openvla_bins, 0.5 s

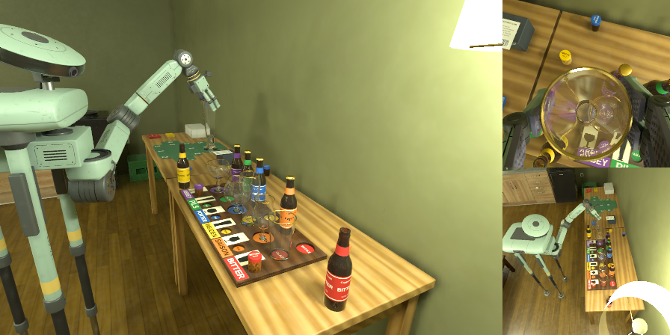R -195 -298 1386, 39 69 61, 65 26 -71, 66. Base. Camera 602, 2 -95 -33

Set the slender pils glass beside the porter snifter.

175 154 54 128 128 128 117 128 128 128
